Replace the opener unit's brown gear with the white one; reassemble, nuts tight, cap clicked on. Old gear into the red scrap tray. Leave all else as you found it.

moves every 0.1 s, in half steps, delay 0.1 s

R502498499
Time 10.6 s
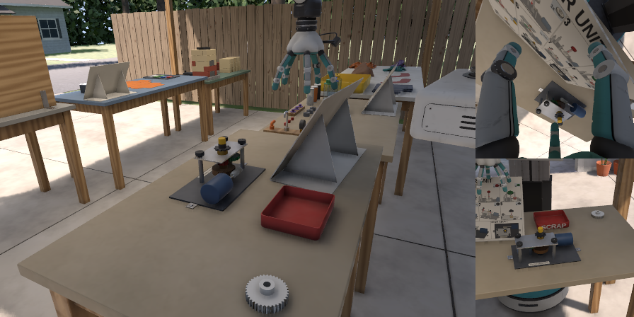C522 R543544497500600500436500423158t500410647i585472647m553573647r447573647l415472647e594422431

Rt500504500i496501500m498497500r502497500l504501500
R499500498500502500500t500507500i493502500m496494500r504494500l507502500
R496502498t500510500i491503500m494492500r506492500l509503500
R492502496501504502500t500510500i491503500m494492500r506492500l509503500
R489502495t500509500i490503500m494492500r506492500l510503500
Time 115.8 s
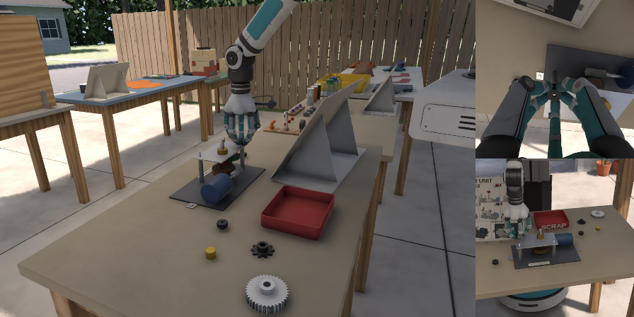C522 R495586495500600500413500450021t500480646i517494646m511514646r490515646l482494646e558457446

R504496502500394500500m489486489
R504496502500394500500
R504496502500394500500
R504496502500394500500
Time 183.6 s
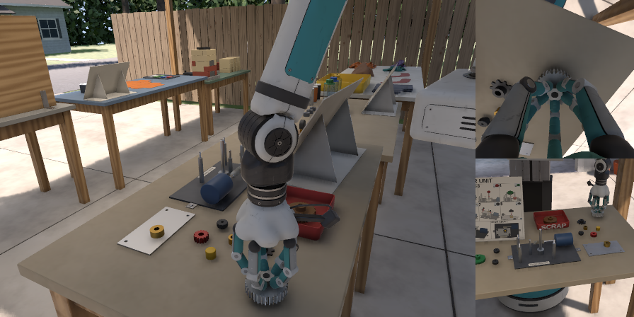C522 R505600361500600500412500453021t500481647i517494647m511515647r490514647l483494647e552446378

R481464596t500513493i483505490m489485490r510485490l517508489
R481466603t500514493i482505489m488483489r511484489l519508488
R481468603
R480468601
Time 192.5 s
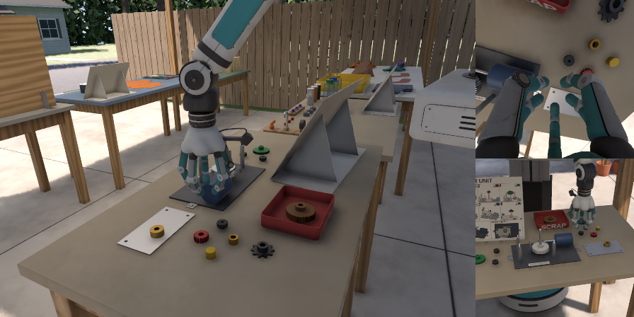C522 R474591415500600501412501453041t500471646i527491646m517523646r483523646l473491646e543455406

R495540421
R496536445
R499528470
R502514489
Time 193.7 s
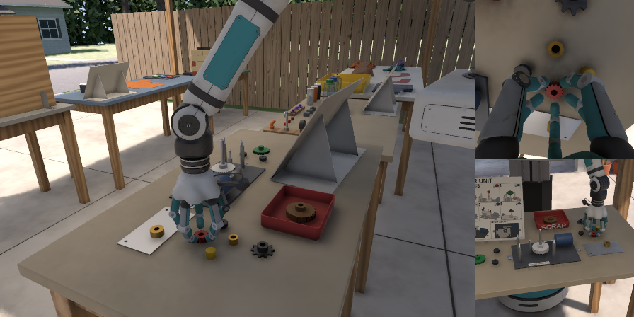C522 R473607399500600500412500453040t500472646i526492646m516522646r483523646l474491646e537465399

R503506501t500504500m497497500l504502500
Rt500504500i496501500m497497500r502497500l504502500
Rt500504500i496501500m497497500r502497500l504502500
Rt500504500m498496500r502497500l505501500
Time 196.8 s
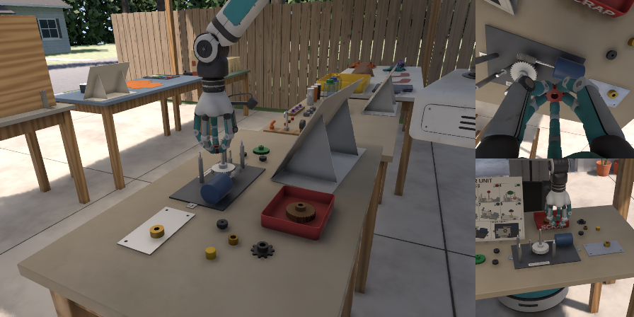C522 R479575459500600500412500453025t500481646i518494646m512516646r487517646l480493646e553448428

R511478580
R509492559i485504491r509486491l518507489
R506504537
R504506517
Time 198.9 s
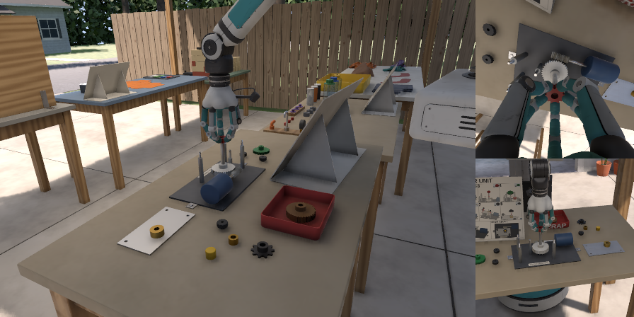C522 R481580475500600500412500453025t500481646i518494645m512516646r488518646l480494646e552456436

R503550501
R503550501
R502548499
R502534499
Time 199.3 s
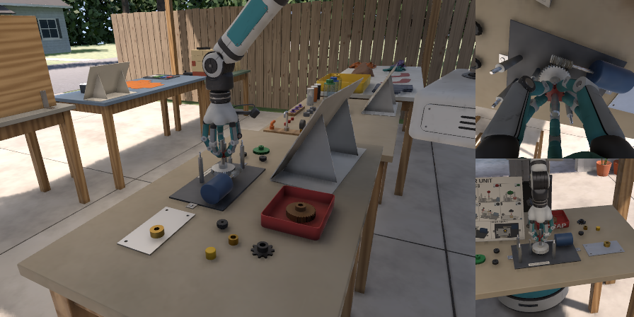C522 R481591475500600500412500453025t500481646i518494645m512516646r488518646l480494646e549463438

R503516501
R504504499
hold
hold
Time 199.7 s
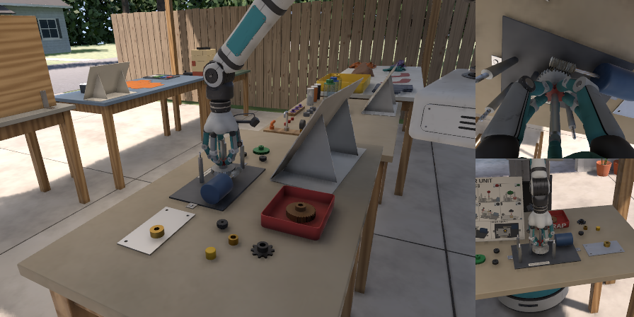C522 R481595475500600500412500453025t500481646i518494645m512516646r488518646l480494646e548464438

R503500501
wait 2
Rt500506497i493503496m494492495r504493496l510504495
Rt500499500i499500500m500499500r500499500l501500500
Ri501500500m500501500r500501500l499500500
Rm500501500
Rt500499500m500501500r499500500l499500500
Ri501500500r499501500
Rt500496500i504499500m502503500r497503500l496499500
R503498501m503503499l496499499
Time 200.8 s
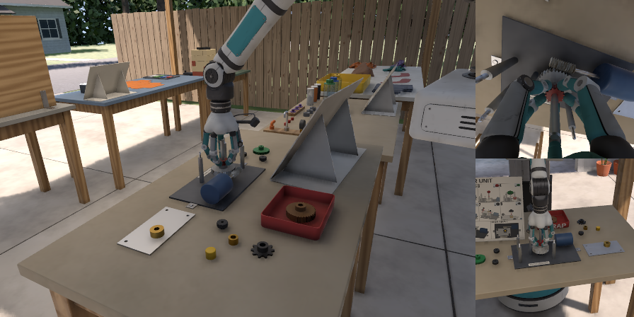C522 R481595475500600500412500453030t500478646i521493646m513518647r486520646l478493647e548464438

Ri503499500
Rt500498500i502499500m501502500l498499500
R503490501i502499501
R503476501
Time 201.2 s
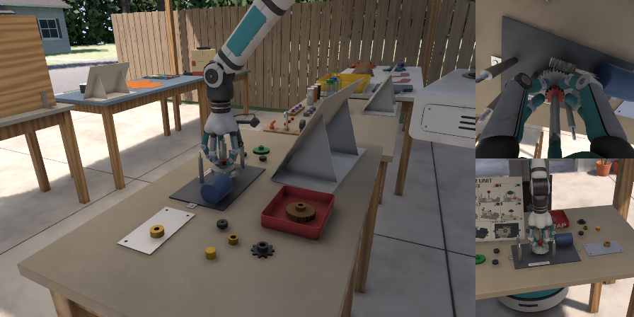C522 R481595475500600500412500453037t500474646i524492646m516521646r484522646l475492646e548464438

R503454501t500503501i498501501m499498501r501498501l502500501
R503432501i497501500m498497500r502497500l504501500
R503418501t500501500i498501499m499499500r501499500l501500500
R504416499t500505498i492503497m495494497r504494497l507502497
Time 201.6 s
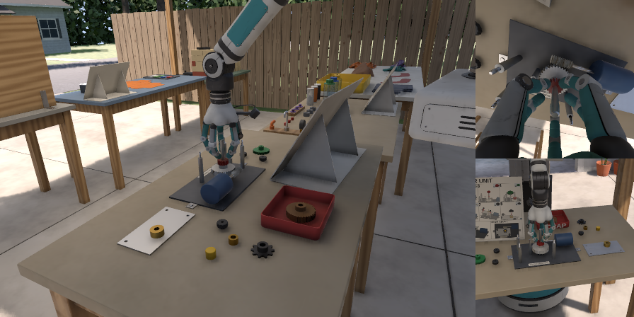C522 R481584475500600500412500453033t500477647i523492647m515520647r485521647l476492647e552456436

R507428507500502500500t500501500i499500500m499499500r501498500l502501500
R512452521500506500500
R525480544499512498500t500498501
R536502567500516500500
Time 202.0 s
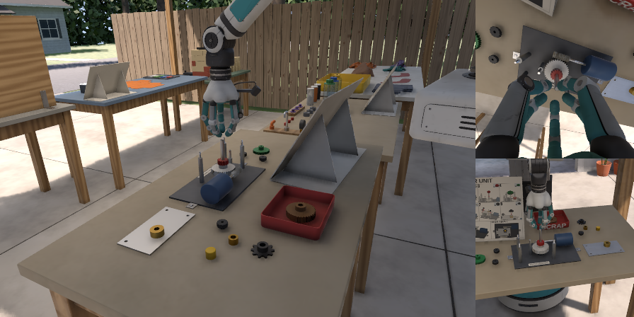C522 R483572478500600500410500456029t500478647i521493646m513518646r486518646l479493646e556451436

R545516583498518501500
R549526590498520501500
R552532593500522500500
R552534593502524499500
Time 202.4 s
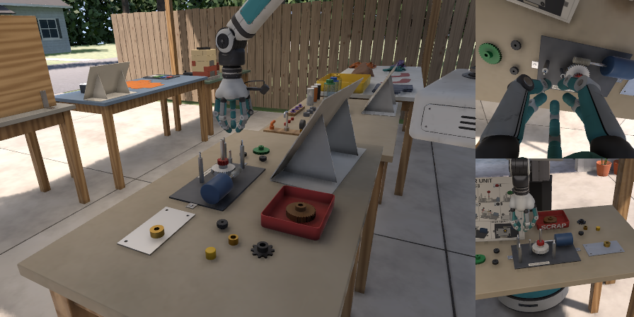C522 R492576496500600499405500469030t500477647i521493646m513519646r486519647l478493646e559455446

R552532593502524499500
R552532593501522502500
R550534591501522502500
R550538591500522500500
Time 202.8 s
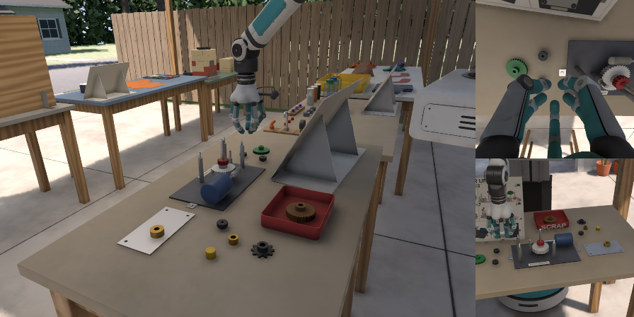C522 R503583516500600499401500486030t500477647i521493646m513519646r486519647l479493646e563464457

R548544584502522499500
R540550572503520501500
R529548553501516502500
R518542529500514500500
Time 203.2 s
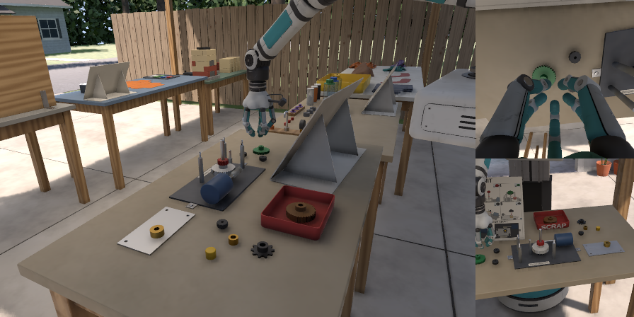C522 R512594533500600500400500501030t500477647i521493646m513519646r486519647l479493646e566477466

R508528512502510499500
R503512501
R502500499501502502500
hold
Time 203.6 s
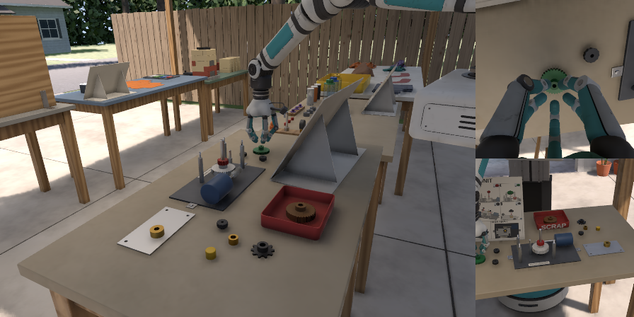C522 R513599535500600500400500507030t500477647i521493646m513519646r486519647l479493646e566481467

hold
R502508499
R503518501
R503526501
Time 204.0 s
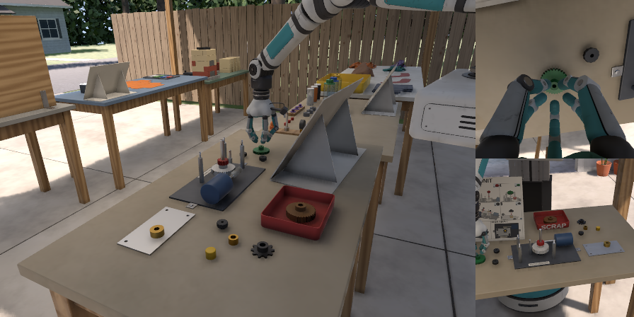C522 R513600535500600500400500507030t500477647i521493646m513519646r486519647l479493646e566482468

R503528501t500502500i499501500m499499500r501499500l501500500
R502524499t500505500i496502500m497496500r503496500l504501500
R502514499t500505500
R502504499t500505500i495501500m497496500r503496500l505501500
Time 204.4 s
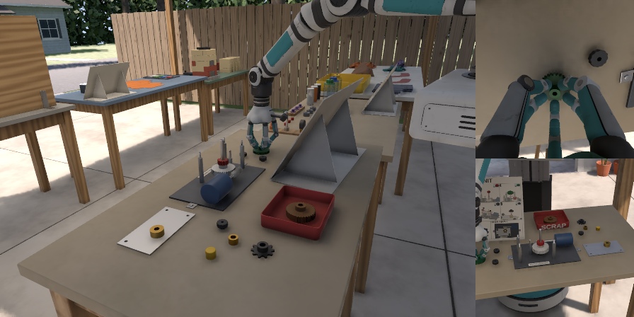C522 R513606536500600500400500507025t500480647i520494647m512517647r488517647l480494647e565486468

Rt500505500i495501500m497496500r503496500l505502500
Rt500505500i495501500m497496500r503496500l505502500
Rt500502500i495502500m497495500r502498500l505502500
Rt500502499i499501499m499498499l501500499
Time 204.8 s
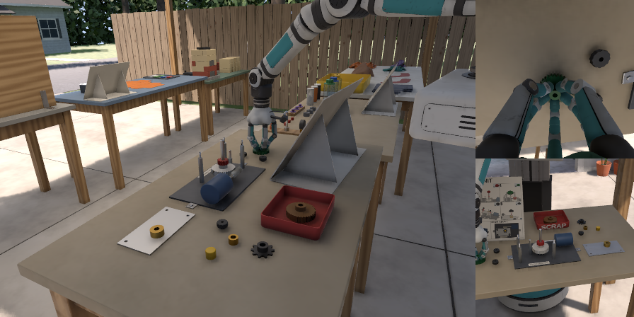C522 R513606535500600500400500507017t500484648i515495647m510514647r490514648l485495647e565487468

R502500499t500507496i492503495m495493495r506493495l507502495
R502498499t500512493i486505491m491487490r510487491l514505491
R502484499t500515492i482506489m489484488r512483488l518506489
R499466496
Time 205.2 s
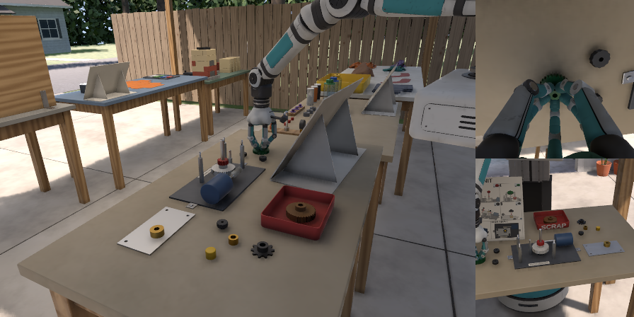C522 R513605535500600500400500507014t500485647i514495646m509513646r491513647l486496646e565486468

R492444481
R481430462l516505490
R471426440
R464432426
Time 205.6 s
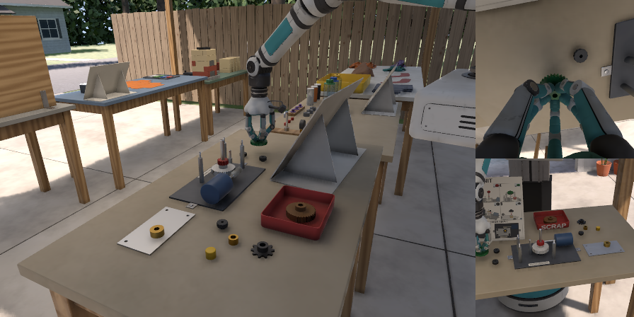C522 R509592528499600500400499507014t500486647i514495646m508513646r491513647l486496646e564473463

R458438417
R456444414
R455446412
R456448411
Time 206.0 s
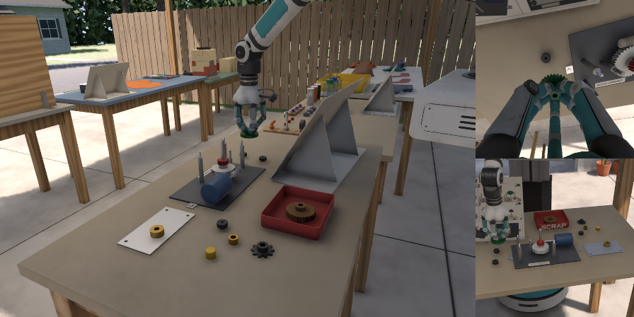C522 R499580510500600500400500507014t500486647i514495646m508513646r491513647l486496646e561460453

R457450413
R458454417
R462466427
R469480437m490484489r510483488
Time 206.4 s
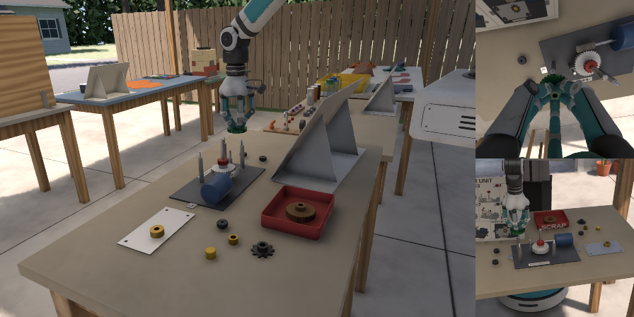C522 R490571493500600500400500507014t500486647i514495646m508513646r491513647l486496646e559452443

R478504454
R487526470
R495544486
R501546497
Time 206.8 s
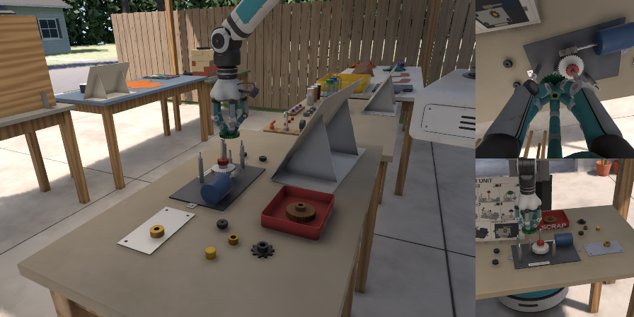C522 R486576486500600500400500507014t500485647i514495646m508513646r491512647l486496646e556454440

R503538501
R503524501
R503510501
hold
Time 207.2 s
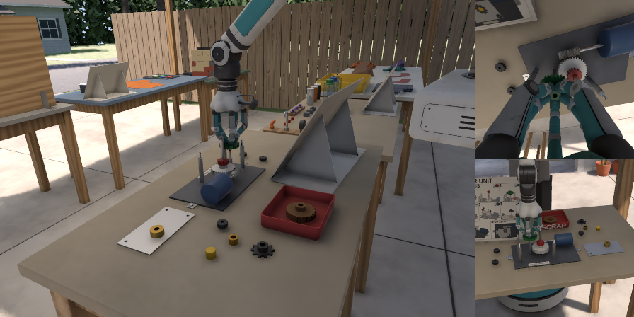C522 R486582486500600500400500507014t500485647i514495646m508513646r491512647l486496646e554457441

hold
R504498499
R504502499
R503506501
R503510501
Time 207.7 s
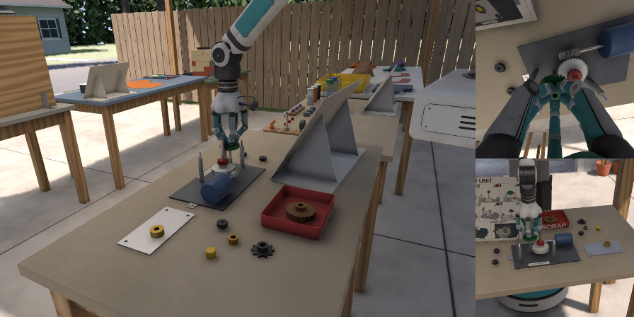C522 R486583486500600500400500507014t500485647i514495646m508513646r491512647l486496646e554458441

R503510501
R503510501t500514492i484507490r510483488
R503508501
R503508501
